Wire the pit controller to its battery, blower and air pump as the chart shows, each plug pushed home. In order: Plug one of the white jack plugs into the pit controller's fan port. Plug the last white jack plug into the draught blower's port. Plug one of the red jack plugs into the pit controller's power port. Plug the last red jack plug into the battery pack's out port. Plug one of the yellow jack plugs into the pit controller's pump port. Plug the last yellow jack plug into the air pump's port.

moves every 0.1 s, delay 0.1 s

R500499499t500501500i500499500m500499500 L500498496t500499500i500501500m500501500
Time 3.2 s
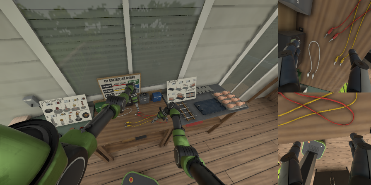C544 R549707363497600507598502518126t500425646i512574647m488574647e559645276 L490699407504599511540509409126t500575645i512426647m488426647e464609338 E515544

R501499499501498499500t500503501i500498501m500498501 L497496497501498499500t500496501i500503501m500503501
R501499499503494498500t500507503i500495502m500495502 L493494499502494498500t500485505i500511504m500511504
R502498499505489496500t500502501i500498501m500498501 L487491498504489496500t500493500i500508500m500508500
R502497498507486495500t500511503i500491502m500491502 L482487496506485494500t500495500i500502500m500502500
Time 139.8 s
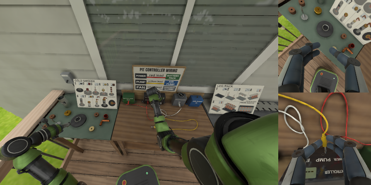C546 R539687385491599508401492493009t500486645i512512646m488512647e540651295 L376647316476582553582488556023t500520645i512480647m488480647e428658236 E483546

R502509512493511502500
R501506508495508502500
R501503504
hold
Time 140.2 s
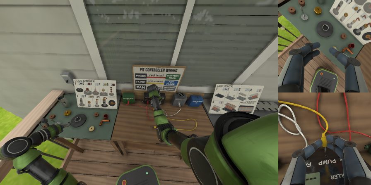C546 R539691389489599501401489507009t500486645i512512646m488512647e540646304 L376647316476582553582488556023t500520645i512480647m488480647e428658235 E483546

hold
hold
R500500502499500500500m500492497
R500500505t500508497i500493498
R500500508
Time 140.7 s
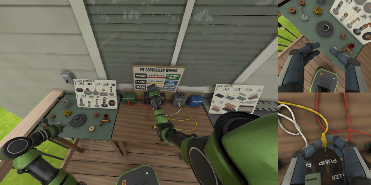C546 R539691390489599501401489508009t500486645i512512646m488512647e540645306 L376647316476582553582488556023t500520645i512480647m488480647e428658236 E483546

R500499509
R500499510i500493497
R501499510m500492496
R501499510
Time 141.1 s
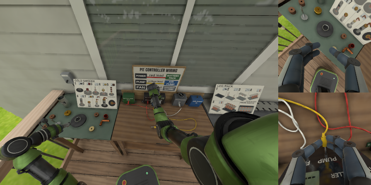C546 R539691393489599500401489508008t500486645i512511647m488512647e540643310 L376647316476582553582488556023t500520645i512480647m488480647e428658235 E483546

R501499509
R501499506
hold
hold
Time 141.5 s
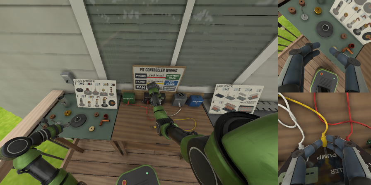C546 R539691396489599499401489508008t500486645i512511646m488512646e540641312 L376647316476582553582488556023t500520645i512480647m488480647e428658236 E483546

hold
hold
Rt500504499i500497499m500496499
Rt500501500i500499500m500500501
Rt500498500i500502500m500502500
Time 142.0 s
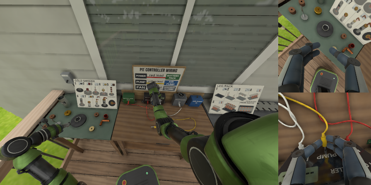C546 R539691396489599500401489508009t500486645i512511646m488512646e540641312 L376647316476582553582488556023t500520645i512480647m488480647e428658236 E483546

Rt500497500i500503500m500503500
Rt500496499i500504499m500504499
Rt500495500i500507500m500505500
Rm500505500
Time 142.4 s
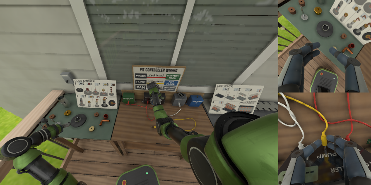C546 R539691396489599500401489508015t500482645i512515646m488515646e540641312 L376647316476582553582488556023t500520645i512480647m488480647e428658235 E483546

hold
hold
hold
R500500496
R500502490
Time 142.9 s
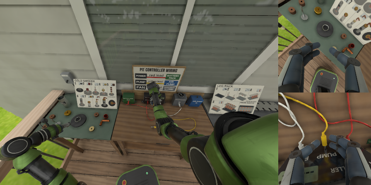C546 R539691396489599500401489508023t500479645i512520647m488519646e540641312 L376647316476582553582488556023t500520645i512480647m488480647e428658235 E483546

R500502488t500505500i500495500m500495500
R500501490
R500500495i500495500
Rt500505500i500495500m500495500
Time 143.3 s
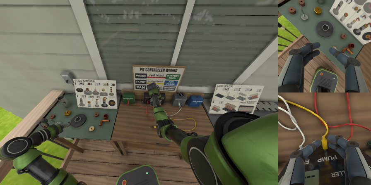C546 R539692393489599500401489508015t500483645i512516647m488516647e540643309 L376647316476582553582488556023t500520645i512480647m488480647e428658236 E483546

Rt500505500i500495500m500495500
Rt500505500i500495500m500495500
Rt500499500i500494500m500500499
Ri500494499m500500499
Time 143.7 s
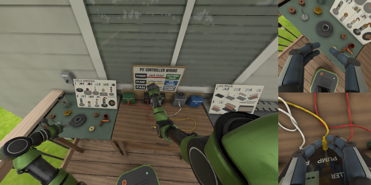C546 R539692393489599500401489508010t500486646i512512647m488514647e540643309 L376647316476582553582488556023t500520645i512480647m488480647e428658236 E483546

Ri500493499
Ri500493499
Ri500493499
Ri500493499
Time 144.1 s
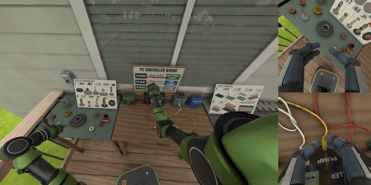C546 R539692393489599500401489508010t500484646i512509648m488514646e540643309 L376647316476582553582488556023t500520645i512480647m488480647e428658236 E483546

Ri500492498
Rt500512495i500489495m500493497
R501500501t500523489i500481490m500484493
R501500505t500530483i500475485m500479490
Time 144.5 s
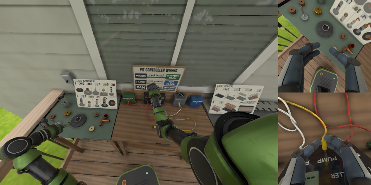C546 R539692393489599500401489508009t500484646i512507648m488513646e540643309 L376647316476582553582488556023t500520645i512480647m488480647e428658236 E483546

R501499509
R501499512i500476486
R501499513t500527485
R501499510
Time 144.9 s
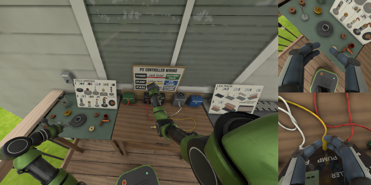C546 R539692396489599499401489508005t500487644i512507647m488511645e540641313 L376647316476581553582488556023t500520645i512480647m488480647e428658236 E483546

R501499508
hold
hold
hold
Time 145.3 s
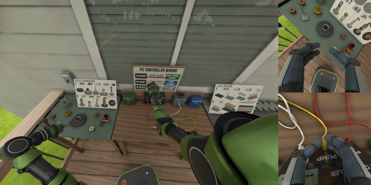C546 R539692396489599499401489508005t500487644i512507647m488511645e540641314 L376647317476581553582488556023t500520645i512480647m488480647e428658237 E483546

R501500510
R502500513
R502499517
R502499519
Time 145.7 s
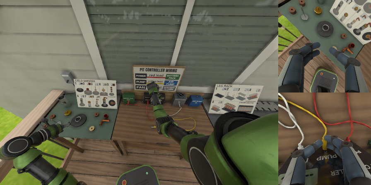C546 R539692398489599499401489508005t500487644i512507647m488511645e540640316 L376647317476581553582488556023t500520645i512480647m488480647e428658237 E483546

hold
R501500510
hold
hold
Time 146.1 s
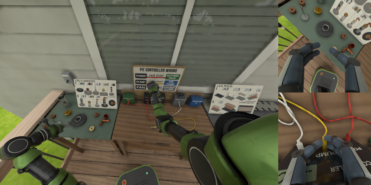C546 R539692400489599498401489508005t500487644i512507647m488511645e539638317 L376647317476581553582488556023t500520645i512480647m488480647e428658237 E483546

hold
R501500503
R501500498t500526486m500481491
R501500497t500518491i500484491m500487494
R501500498t500504498i500500497m500499499
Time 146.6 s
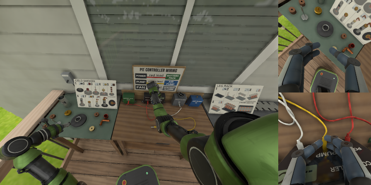C546 R539692399489599499401489508005t500487644i512507647m488511645e539639316 L376647317476581553582488556023t500520645i512480647m488480647e428658237 E483546

Rt500493501i500511499m500508501
Rt500491502i500513499m500509501
Rt500491502i500513500m500509501
Rt500495501i500507500m500504501
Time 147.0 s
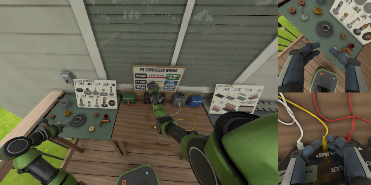C546 R539692398489599500401489508016t500483644i512515646m488517646e539640314 L376647316476582553582488556023t500520645i512480647m488480647e428658236 E483546

Rt500499500i500502500
R500499499i500499500m500499500
Rt500501500
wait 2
R501490494
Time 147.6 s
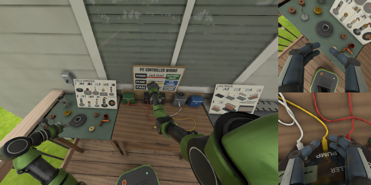C546 R539692398489599500401489508024t500479645i512520646m488520647e539640313 L376647316476582553582488556023t500520645i512480647m488480647e428658235 E483546

R502481489
R502475484502497500500
R502475482504493499500
R501478478508488497500
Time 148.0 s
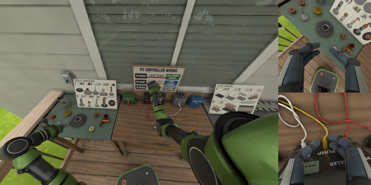C546 R540686395489599501401489506024t500479645i512520646m488520647e540642311 L376647316476582553582488556023t500520645i512480647m488480647e428658235 E483546

R501480474510484496500
R500484471512481495500
R499488470512480495500
R498492469512479495500
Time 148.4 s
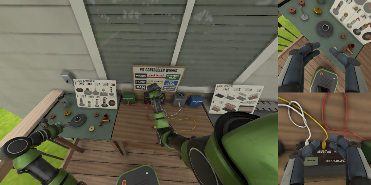C546 R540680386493599512401495484024t500479645i512520646m488520647e540651295 L376647316476582553582488556023t500520645i512480647m488480647e428658236 E483546

R498495469512479495500
R499497469512478495500
R498499468511478495500
R499500467509478495500
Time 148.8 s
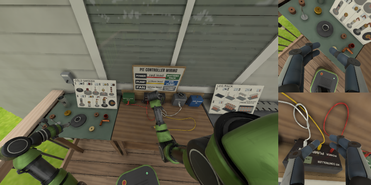C546 R539679378494597522407503463024t500479645i512520646m488520647e542656282 L376647316476582553582488556023t500520645i512480647m488480647e428658236 E483546

R498501466507477494500
R498503466505477494500
R498504466504476495500
R499504465501476495500
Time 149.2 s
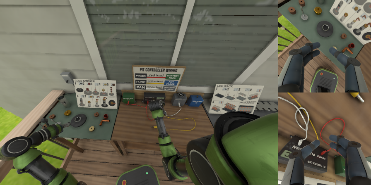C546 R538679367494596528420512441024t500479645i512520646m488520647e545659265 L376647316476582553582488556023t500520645i512480647m488480647e428658236 E483546

R499504465499476495500
R500505466497476494500
R500506467495476494500
R500507469494477494500
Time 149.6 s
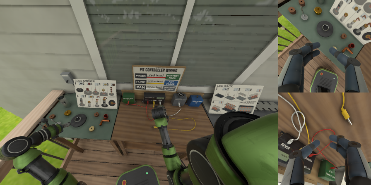C546 R537681356493597525440516422024t500479645i512520646m488520647e548659250 L376647316476582553582488556023t500520645i512480647m488480647e428658236 E483546

R499509470493477495500
R499510471492478495500
R500511474491478495500
R500512478491478495500
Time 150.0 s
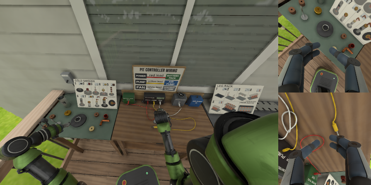C546 R536684345494599513466511406024t500479645i512520646m488520647e550658241 L376647316476582553582488556023t500520645i512480647m488480647e428658236 E483546

R500513482491479495500
R500513486492482495500
R500513491493485496500
R500511495495489497500
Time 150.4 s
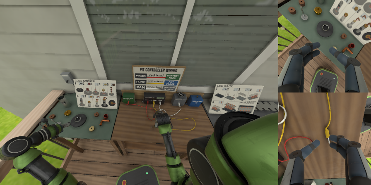C546 R536688340498600504486504401024t500479645i512520646m488520647e550658239 L376647317476582553582488556023t500520645i512480647m488480647e428658236 E483546

R501508497497492498500
R501505498498495499500
hold
hold
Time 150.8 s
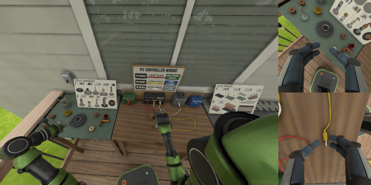C546 R536691339500600500495500400024t500479645i512520646m488520647e550658239 L376647316476582553582488556023t500520645i512480647m488480647e428658236 E483546

hold
R500508498500499500500
R499516497501498500500
R499521497
R500521498
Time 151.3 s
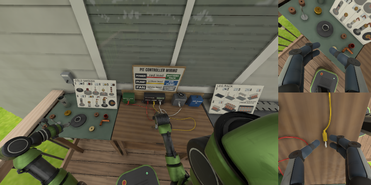C546 R536694339500600500497500400024t500479645i512520646m488520647e550657238 L376647316476582553582488556023t500520645i512480647m488480647e428658236 E483546

R500519498
R501517499
R501511499
hold
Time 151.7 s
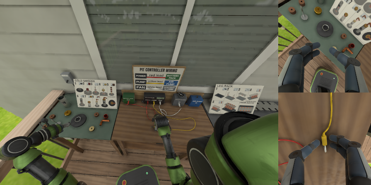C546 R536700339500600500497500400024t500479645i512520646m488520647e550657237 L376647316476582553582488556023t500520645i512480647m488480647e428658236 E483546

hold
Rt500504500i500497500m500496500
Rt500505500i500496500m500495500
hold
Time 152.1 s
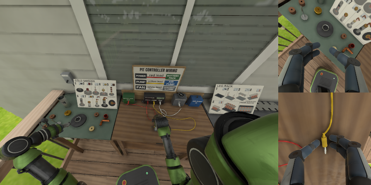C546 R536701339500600501497501400022t500480645i512519646m488519646e550657237 L376647317476582553582488556023t500520645i512480647m488480647e428658236 E483546

Rt500505500i500496500m500495500
Rt500505500i500496500m500495500
Rt500505500i500496500m500495500
R500500498t500505500i500496500m500495500
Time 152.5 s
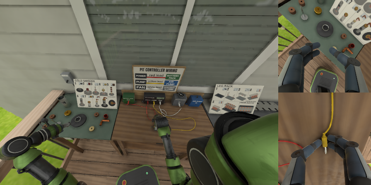C546 R536701339500600501497501400013t500485645i512515646m488514647e550657237 L376647317476582553582488556023t500520645i512480647m488480647e428658236 E483546

R500492498t500500499i500496500m500500499
R500484499t500503498i500499499m500497498
R501475500t500507497i500497498m500495498
R501473499t500510497i500495498m500493498
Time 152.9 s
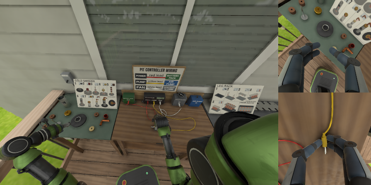C546 R536699339500600500497500400011t500485645i512513647m488513646e550657237 L376647317476582553582488556023t500520645i512480647m488480647e428658236 E483546

R501480499t500509497i500494498
hold
Rt500507497m500492497
hold
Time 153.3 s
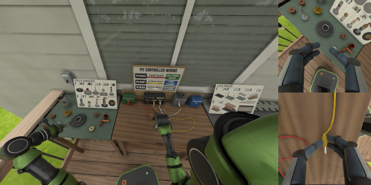C546 R536692339500600500497500400009t500487645i512514646m488513647e550657238 L376647316476582553582488556023t500520645i512480647m488480647e428658236 E483546

hold
R502495500502503500500
R505490501505507500500
R513485503508512500500
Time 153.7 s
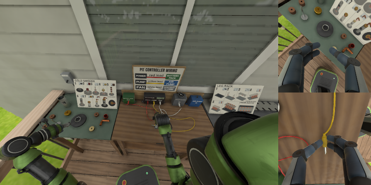C546 R536691339500600501496501400009t500487645i512514646m488513647e550657238 L376647316476582553582488556023t500520645i512480647m488480647e428658236 E483546

R522483505510516500500
R533483509512519500500
R541484513512521499500t500506498m500493498
R549485516512522499500
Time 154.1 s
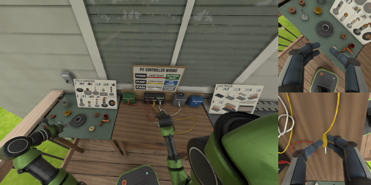C546 R544686341501599513478512403009t500487645i512514646m488513647e550657235 L376647316476582553582488556023t500520645i512480647m488480647e428658236 E483546

R554486517512522498500
R559488518511522498500
R562488519511523498500
R565489520510523498500
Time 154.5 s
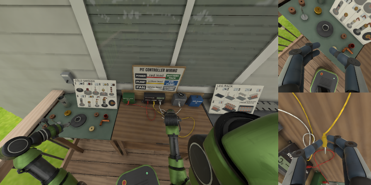C546 R561682347507597524455525414009t500487645i512513646m488512647e546657235 L376647317476582553582488556023t500520645i512480647m488480647e428658236 E483546

R567489520509523498500
R568490520507523498500
R569491520505523498500
R569492520503524499500
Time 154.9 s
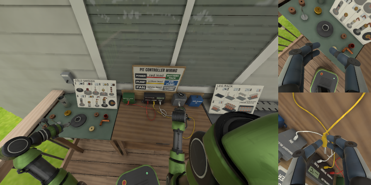C546 R586678355517594530433533434009t500487645i512513646m488512647e544659247 L376647317476582553582488556023t500520645i512480647m488480647e428658236 E483546

R570492520502524499500
R570493521501524500500
R569494521499524500500
R568497522497524501500
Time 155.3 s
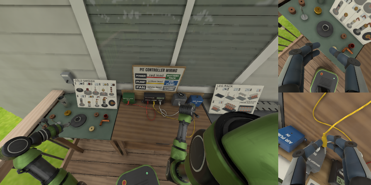C546 R606676360523593527419534452009t500487645i512513646m488512647e547659259 L376647316476582553582488556023t500520645i512480647m488480647e428658236 E483546

R567499522496525502500
R564503524495525502500
R559509525495524502500
R551518526495523502500
